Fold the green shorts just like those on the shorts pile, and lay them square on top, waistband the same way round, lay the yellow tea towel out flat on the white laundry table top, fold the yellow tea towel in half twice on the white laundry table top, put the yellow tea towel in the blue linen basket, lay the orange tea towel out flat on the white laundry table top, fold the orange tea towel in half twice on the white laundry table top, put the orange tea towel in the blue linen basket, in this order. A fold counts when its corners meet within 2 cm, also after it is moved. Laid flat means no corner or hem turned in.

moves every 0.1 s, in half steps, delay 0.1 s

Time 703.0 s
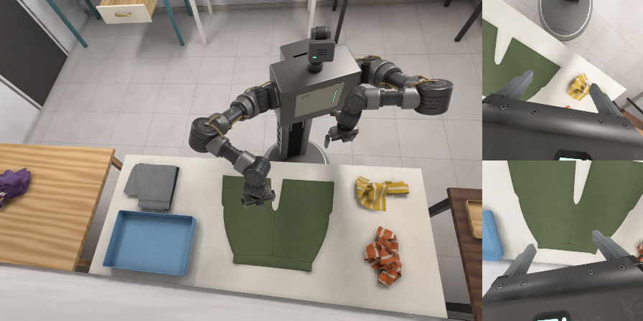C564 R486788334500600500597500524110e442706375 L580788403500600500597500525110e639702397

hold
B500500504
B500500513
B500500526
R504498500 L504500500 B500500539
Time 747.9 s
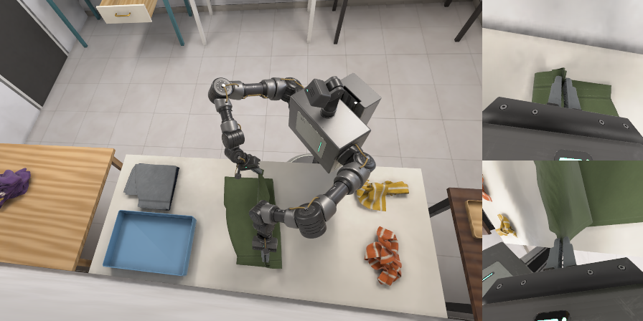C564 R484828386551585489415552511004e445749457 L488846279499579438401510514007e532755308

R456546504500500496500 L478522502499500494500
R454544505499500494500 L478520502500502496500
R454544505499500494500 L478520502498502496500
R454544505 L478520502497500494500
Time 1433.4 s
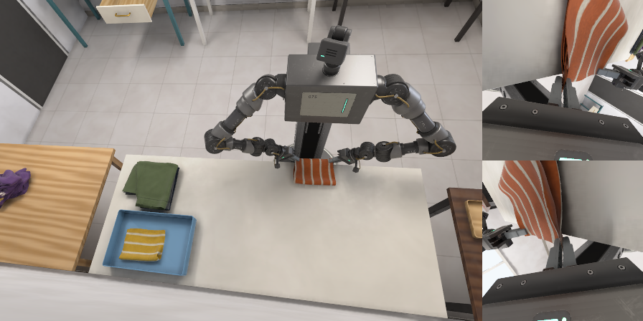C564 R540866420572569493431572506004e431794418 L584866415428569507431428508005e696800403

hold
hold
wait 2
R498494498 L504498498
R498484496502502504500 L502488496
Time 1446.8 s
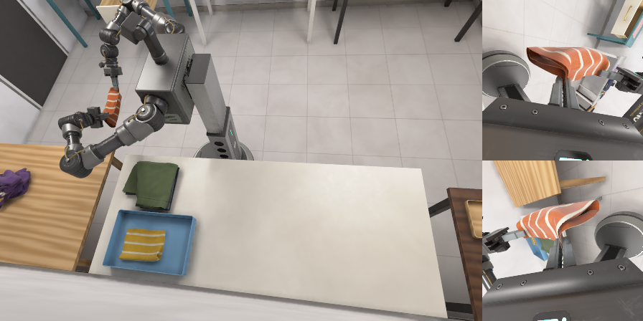C564 R270800519493573432508569572004e312731616 L266800476507572569506431572004e287747371

B521500500
B514500500
B508500500
B503500501
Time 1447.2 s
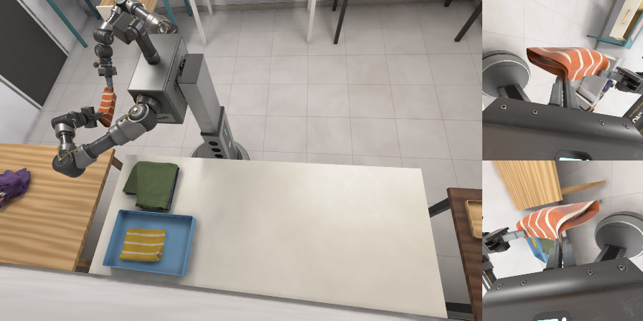C564 R264800520493573432508569572004e305731617 L259800477507572569506431572004e280747372

B500500505
B500500511
B502500519
B503500526
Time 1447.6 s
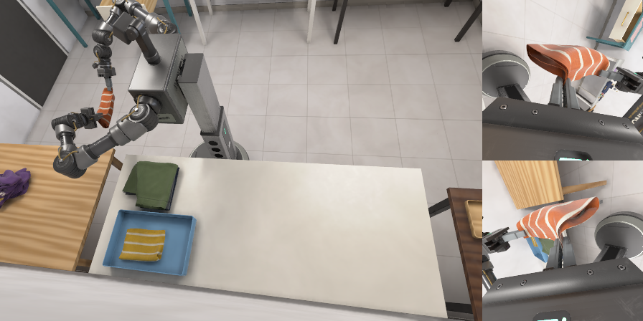C564 R263799517495573431505569572004e301731614 L260800473505572569504431572004e283747369

L498502496 B503500532
B504500538
R502498498 B504500544
L502498498 B505500550
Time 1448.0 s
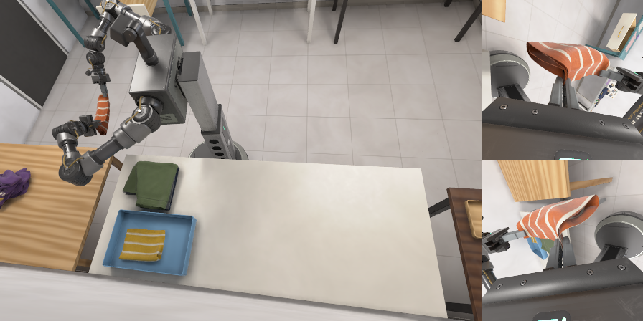C564 R258800503503573431497569573004e285731604 L260800459497572569496431572004e295747358

B505500555
L500500496 B506500561
B506501566
B507501570
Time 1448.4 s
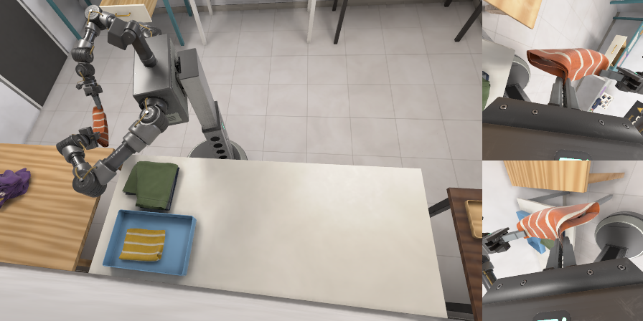C564 R255800479515573433484569571004e263731584 L265800437485572567483431570004e318747344

B507501572
R502500500 B507501576
B507501577
B508501582
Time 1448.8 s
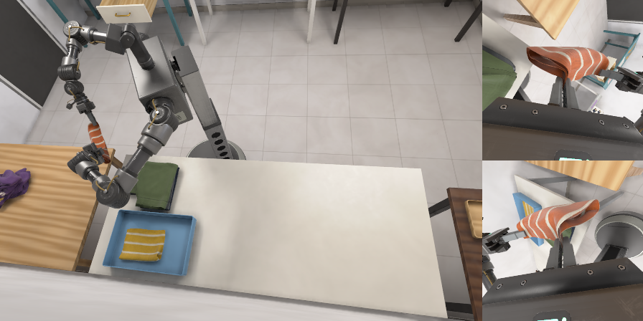C564 R257800450530573438469569565004e240731553 L276800411470572562468431565004e349747333

L502498498500498500500 B508501582
B508501583
B508501583
B509501585
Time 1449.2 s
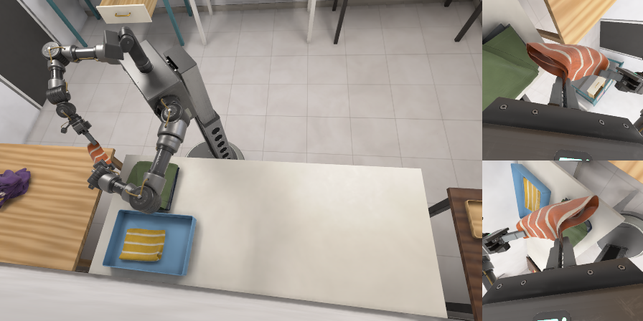C564 R266800419545573448453569556004e224731515 L295800386455572552452431554004e385747329

B508501584
R500498500 B508501583
L502500500 B508501580
B508501579
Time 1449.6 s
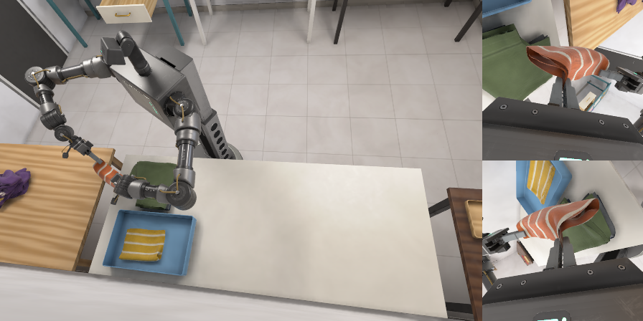C564 R283800391556573461441569542004e219731474 L319800367443572539440431541004e421747334

B507501576
B506501572
B506501569
B506501564
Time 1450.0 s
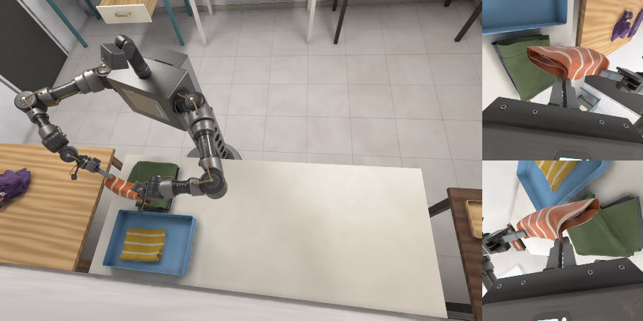C564 R304800372564573474433569528004e222731438 L344800355436572526433431526004e451747346

R498500502 B506501561
B505501555
L500500500 B504501548
B504501543
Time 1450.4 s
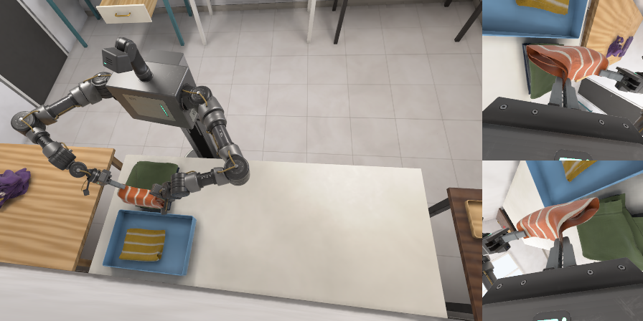C564 R322800359567573485429569516004e230731411 L365800350432572515429431514004e471748359

R496498502 L498498502 B504501538
B503501530
L498500500 B502501524
B501501518
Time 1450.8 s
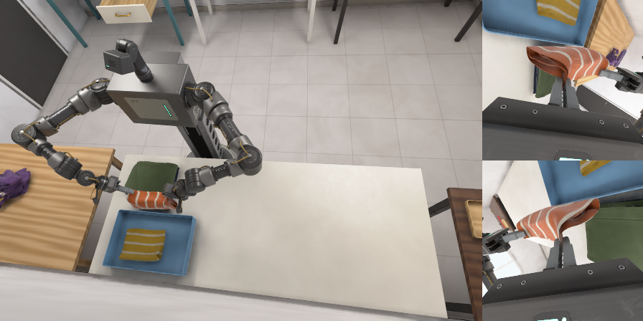C564 R333800354568573492428569509004e237731397 L376800349431572508428431508004e481748368

R496498502 B501501512
L498498502
hold
hold
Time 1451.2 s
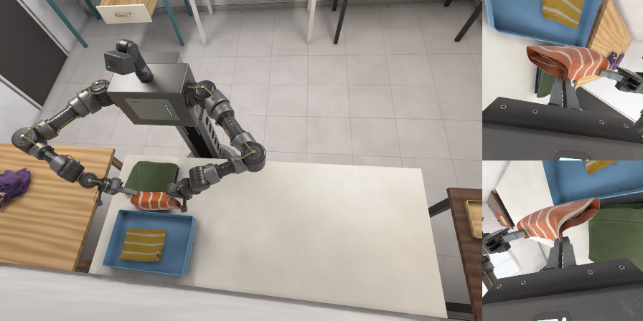C564 R335800353568573493428569508004e238731394 L379800349431572506428431506004e483748370

hold
hold
R500500502 L502500500
hold
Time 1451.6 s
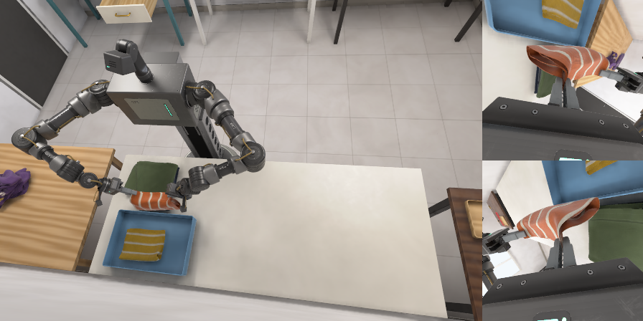C564 R335800353568573493428569508004e238731394 L378800349431572506428431506004e483748370

hold
hold
B500500500
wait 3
R497500492 L497500492
R494500482500500502500 L494500480500500498500
R493502471500500504500 L493502469500502496500
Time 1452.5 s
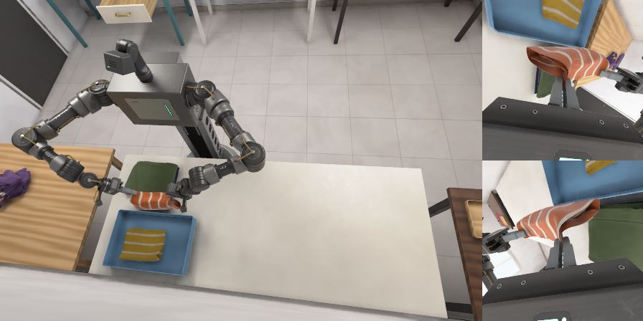C564 R335800352568573493428569508004e239731394 L378800348431572506428431506004e482747369

R490502461500500504500 L490502459
R490504457500500504500 L489504455500500496500
R490506457498502504500 L489506455499500494500
R490508459499502506500 L492508457499500494500
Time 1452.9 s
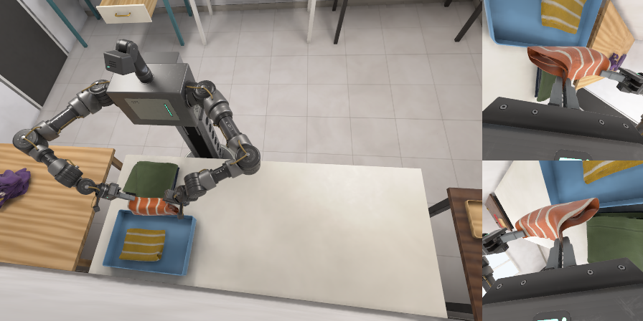C564 R333800344566574494426567508004e242730391 L376801340433574507426433507004e476746365

R490510459 L492508459497500494500
R492510459501500506500 L492510457497500494500
R492514459501500506500 L492512457499500494500
R492514459499500506500 L492514457499502494500
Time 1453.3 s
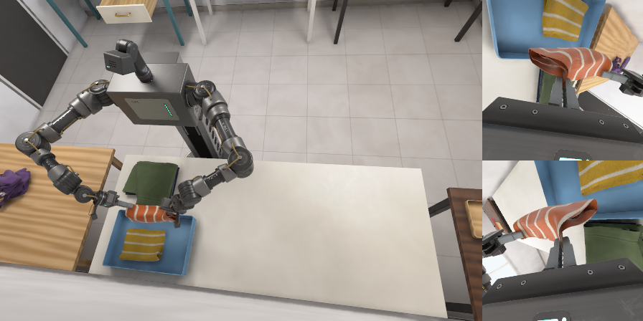C564 R331803336564577493424564509004e248730387 L374803331436577507424436508004e468745362

R492516459499502506500 L494512456499502494500
R492514459501502506500 L494512456499500494500
R494516458501500508500 L496516458499498492500
R496518458501500508500 L496520460497498492500
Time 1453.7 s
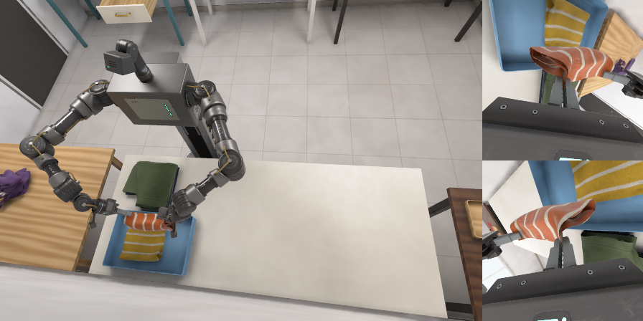C564 R329806327561579493421561510004e254731382 L372806322439579508421439509004e459743358

R496522460501500508500 L496522460497500492500
R494526462499500508500 L496526462499500492500
R494528462499500510500 L496528462499500490500
R494530464501500510500 L496530464497498490500
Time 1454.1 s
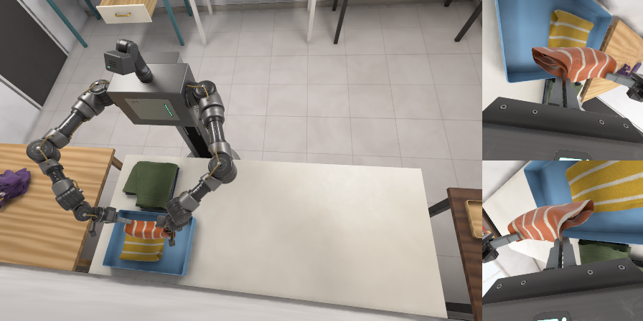C564 R328811318556582494418557509004e263733378 L371811313443582507418443510004e449743356

R497532468501500508500 L499532468497498490500
R497536474499500508500 L499536474499500492500
R498538478499500510500 L500538476499500492500
R496542482501500510500 L498542482499500490500
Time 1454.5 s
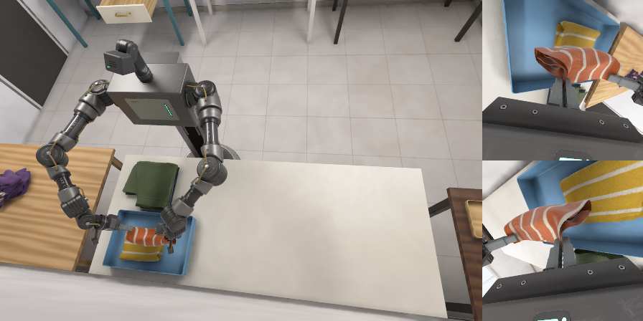C564 R328818312552585494415552509004e272737374 L371818307448585507415448510004e439745354

R496542484501502508500 L499544486499498490500
R497536490501502506500 L499536490
R500526496501500506500 L501526494498500496500
R500512498 L502512498
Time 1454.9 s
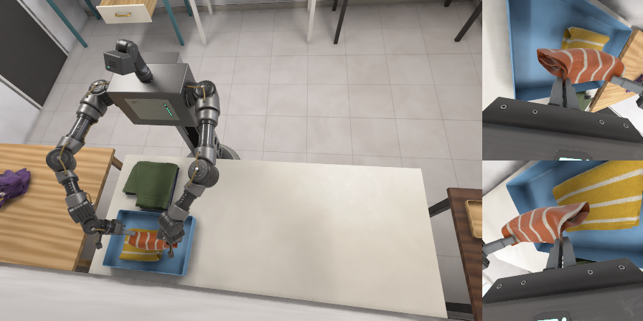C564 R327826309548588495413548511004e278741372 L370826304452588506413452510004e432748354

hold
hold
hold
R498500500
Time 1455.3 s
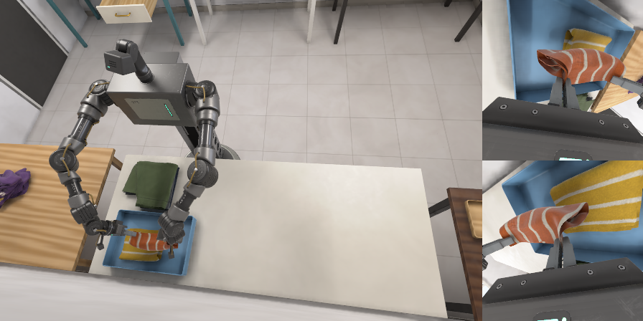C564 R328827309547588495412547510004e279741372 L370827304453588505413452511004e432748354

L502500500
R500500496 L502500496
R497500490 L501500490500500498500
R496502484 L498502484502500496500
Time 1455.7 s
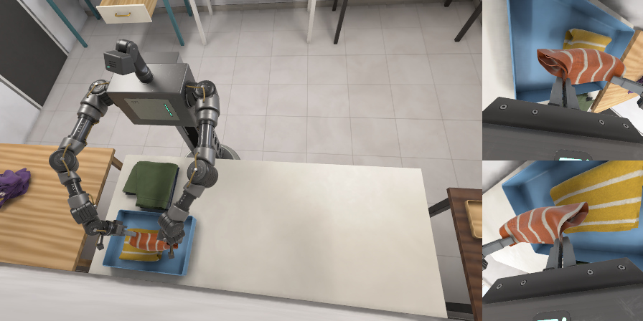C564 R328827308547588495412547510004e280742371 L370827303453588505413452511004e430748354

R496502478498500502500 L500504480
R496506476 L500506478500498496500
R496508478498500504500 L500508478500498496500
R498512482 L500514482500498496500
